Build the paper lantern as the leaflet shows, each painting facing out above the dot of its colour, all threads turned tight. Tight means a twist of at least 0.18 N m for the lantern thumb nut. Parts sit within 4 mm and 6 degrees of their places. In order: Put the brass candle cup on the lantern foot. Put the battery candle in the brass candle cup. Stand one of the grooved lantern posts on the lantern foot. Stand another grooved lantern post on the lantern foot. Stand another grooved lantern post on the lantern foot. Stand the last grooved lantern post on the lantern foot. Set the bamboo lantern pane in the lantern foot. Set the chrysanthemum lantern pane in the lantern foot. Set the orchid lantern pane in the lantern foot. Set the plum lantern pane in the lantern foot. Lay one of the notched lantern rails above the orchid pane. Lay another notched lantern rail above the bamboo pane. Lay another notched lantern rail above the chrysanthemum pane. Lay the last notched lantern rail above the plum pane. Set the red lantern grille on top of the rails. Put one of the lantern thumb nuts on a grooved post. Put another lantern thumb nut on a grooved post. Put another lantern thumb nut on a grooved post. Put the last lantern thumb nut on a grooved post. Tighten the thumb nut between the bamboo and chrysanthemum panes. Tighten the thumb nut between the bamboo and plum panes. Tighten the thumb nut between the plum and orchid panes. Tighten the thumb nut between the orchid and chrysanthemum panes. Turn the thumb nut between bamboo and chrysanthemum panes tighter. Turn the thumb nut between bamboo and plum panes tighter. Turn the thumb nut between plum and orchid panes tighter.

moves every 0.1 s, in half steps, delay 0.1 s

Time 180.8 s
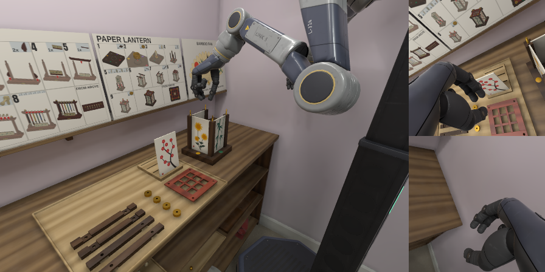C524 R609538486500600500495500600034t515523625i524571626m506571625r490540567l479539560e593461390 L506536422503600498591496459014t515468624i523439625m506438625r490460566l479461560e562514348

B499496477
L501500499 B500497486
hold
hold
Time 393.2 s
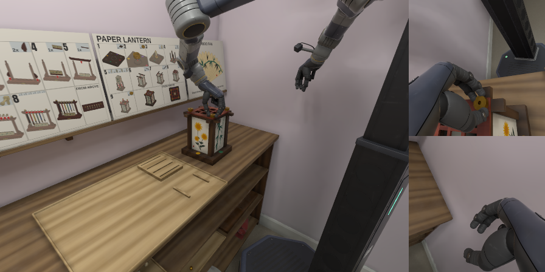C524 R617538487500600500503500600034t515523625i524571626m506571625r490540567l479539560e594461392 L514562453500600500404500527017t516470624i524438625m506438625r490457556l478458551e494478396

L503498500499594501500e518480579
L503498497499554501500
L501498499
Lt497484495m500507497
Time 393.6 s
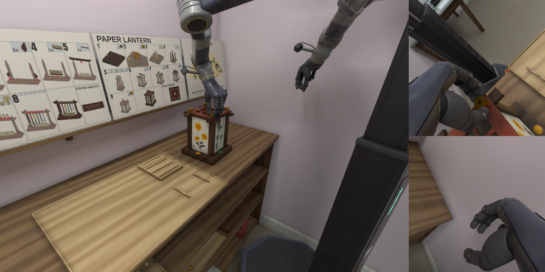C524 R617538487500600500503500600034t515523625i524571626m506571625r490540567l479539560e594460392 L514562453501600499440501580017t517470624i524438625m506439625r490457556l478458551e496474412

Lt497482494i498510497m500508497
hold
Lt498488497i499506498m500506498
Lt500497499i500502499m500501499
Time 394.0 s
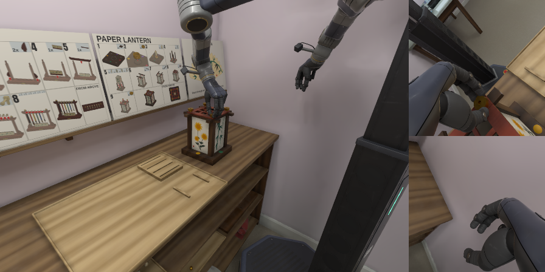C524 R617538487500600500503500600034t515523625i524571626m506571625r490540567l479539560e594460392 L514562453500600499440501580017t517470624i524437625m506438625r490457556l478458551e496474412

Lt500501500i500499500m500499500
Lt500502500i500498500m500498500
Lt500503500i500497500m500496500
Lt499505500i500495500m500493500r500501501l500500501
Lt499506500i500494500m500492500r500502503l500501504
Lt498503500m500495500r500503504l501503504
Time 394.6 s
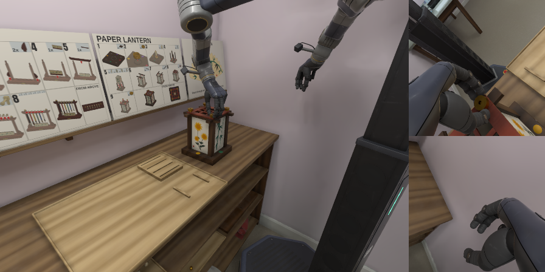C524 R617538487500600500503500600034t515523625i524571626m506571625r490540567l479539560e594460392 L514562453500600499440501580026t517474624i524433625m506433625r490457556l478458551e496474412

Lr500501506l500501504
Lt499500500r500501504l500500503
Ll500500503
Lr500500502
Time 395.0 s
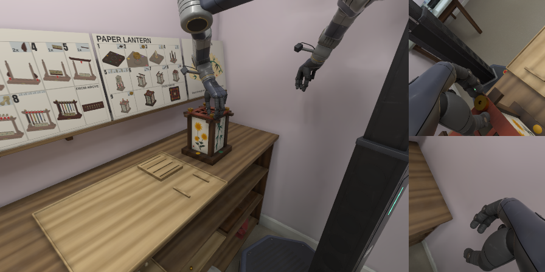C524 R617538487500600500503500600034t515523625i524571626m506571625r490540567l479539560e594460392 L514562453500600499440501580034t515477624i524429625m506429625r490459562l478460556e496474412

Lr500500502l501500502
Lr500500502
Lr500500502
Ll500501501
hold
L504498499
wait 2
L503478500
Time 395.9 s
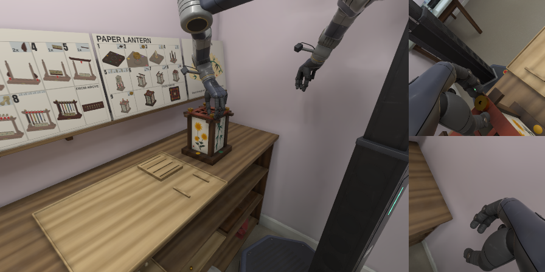C524 R617538487500600500503500600034t515523625i524571626m506571625r490540567l479539560e594460392 L514562453500600499440501580034t515478624i524429625m506429625r490460566l478461560e496474412

L504460502500498500500
L507464505500484500500
L511480509500464500500e492496483
L516494518501438501500e493506471
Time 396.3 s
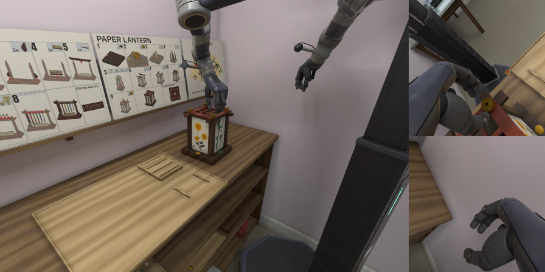C524 R617538487500600500503500600034t515523625i524571626m506571625r490540567l479539560e594460392 L514556454500600499436501577034t515478624i524429625m506429625r490460566l478461560e495472410

L519500523501418501500e493518457
L521500526500410500500e495524445
L521500526500408500500e497524438
L523500525500408500500e497522432
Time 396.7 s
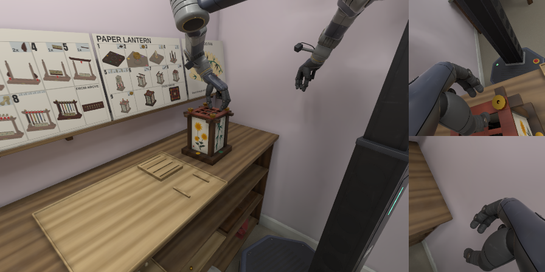C524 R617538487500600500503500600034t515523625i524571626m506571625r490540567l479539560e594460392 L518555459500600499405500530034t515478624i524429625m506429625r490460566l478461560e493475401

L523500525500408500500e500520429
L523500528501408501500e503516432
L523500528501410501500e504510439
L522500524501416501500e502502452
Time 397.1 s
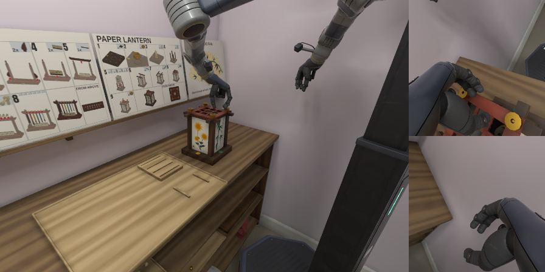C524 R617538487500600500503500600034t515523625i524571626m506571625r490540567l479539560e594461392 L522556466500600499411499454034t515478624i524429625m506429625r490460566l478461560e493479384

L519500521501422501500e497490467
L519500521501428501500e501498477
L518500519501434501500e514522479
L519500518501438499500e525544480
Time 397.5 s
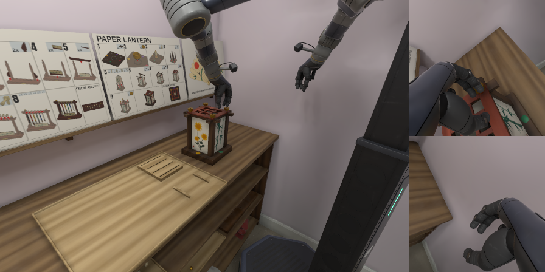C524 R617538487500600500503500600034t515523625i524571626m506571625r490540567l479539560e594461392 L525556470500600499445499416034t515478624i524429625m506429625r490460566l478461560e493478379

L519500518501438499500e545568478
L519500521500434500500
L517500522500430503500
L513500518500434503500
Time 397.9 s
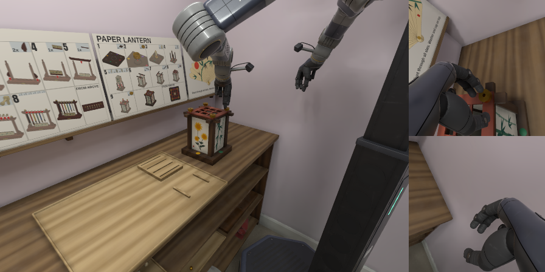C524 R617538487500600500503500600034t515523625i524571626m506571625r490540567l479539560e594460392 L529556474501600500490500401034t515477624i524429625m506429625r490460566l478461560e503492375

L511500515500444503500
L507500507499466501500
L504500502499488501500
hold
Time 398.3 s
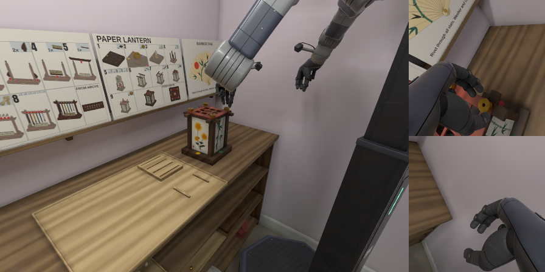C524 R617538487500600500503500600034t515523625i524571626m506571625r490540567l479539560e594460392 L531556478501600500529500404034t515477624i524429625m506429625r490460566l478461560e519507376

hold
hold
hold
L504512499
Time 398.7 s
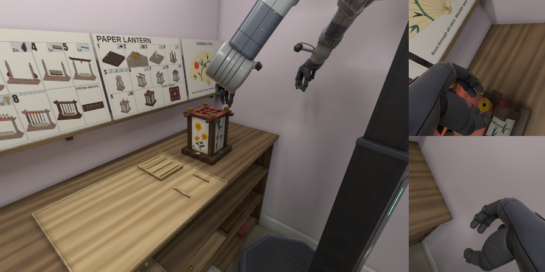C524 R617538487500600500503500600034t515523625i524571626m506571625r490540567l479539560e594460392 L531556478500600500530500405034t515477624i524429625m506429625r490460566l478461560e519508376

L504522499
L501522499
L501514499
L501506499
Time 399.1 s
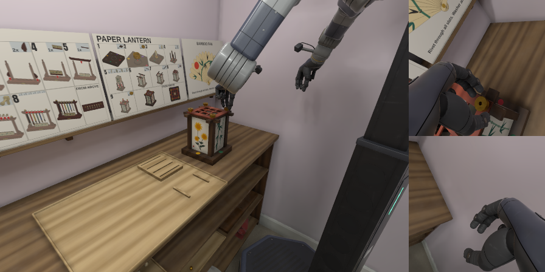C524 R617538487500600500503500600034t515523625i524571626m506571625r490540567l479539560e594460392 L531560478500600500530500405034t515477624i524429625m506429625r490460566l478461560e520508376

hold
hold
Lt500496500i500504500m500504500
Li500505500m500505500
Lt500496500i500505500m500505500
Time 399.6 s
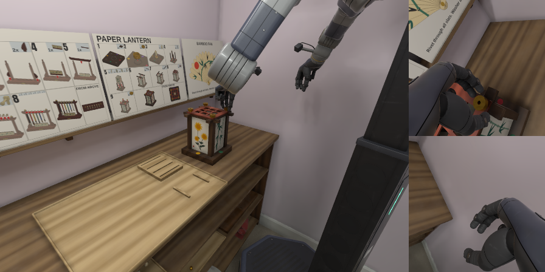C524 R617538487500600500503500600034t515523625i524571626m506571625r490540567l479539560e594460392 L531561477500600500530500405032t515477624i524430625m506429625r490460566l478461560e520508376

Lt500496500i500505500m500505500
Li500505500m500505500
Lt500496500i500505500m500505500
Lt500498499i499501499m500501499
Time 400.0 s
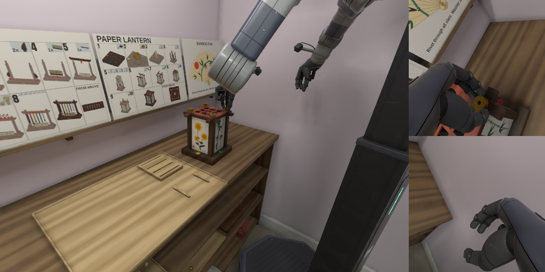C524 R617538487500600500503500600034t515523625i524571626m506571625r490540567l479539560e594460392 L531561477500600500530500405021t515472624i524436625m506436626r490460566l478461560e520508376

L504500499t501490498i499504499m500504498r500500498l501499498
Lt501483494i499507497m500507496r500500497
Lt502481494i499509497m500509496r500500497l501500497
L503498500500504500500t502481494i498510497m500510496r500500497l500500497
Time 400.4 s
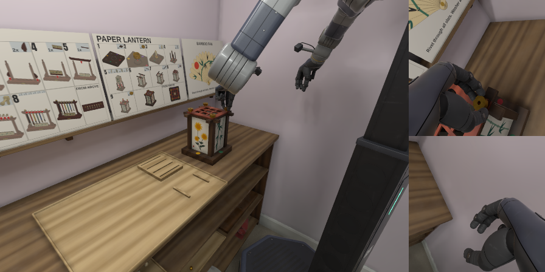C524 R617538487500600500503500600034t515523625i524571626m506571625r490540567l479539560e594460392 L531561477500600500530500405017t515470624i524438625m506437625r490460564l479460558e520508376

L503498500500516500500r500500497
L503500500500532500500r500500497l501499498e447464505
L504500499500552500500r500500497l501499498
L504500499500568500500
